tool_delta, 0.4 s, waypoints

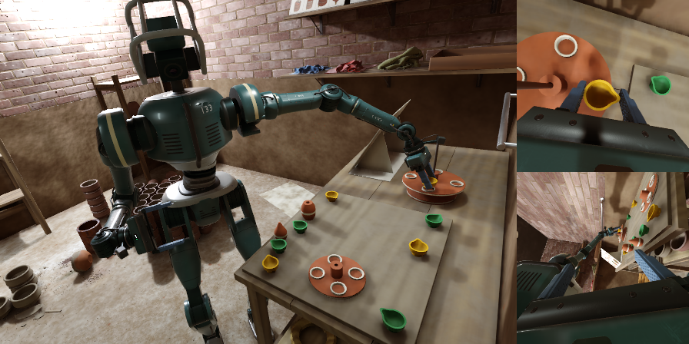R -318 472 706, 98 -11 18, 16 93 -31, 110. L 562 558 925, 36 88 -31, -63 -2 -78, 59. Base. Camera 655, -6 43 90, 99 13 0

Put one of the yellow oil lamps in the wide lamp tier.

R500500500 L496500508500500500494
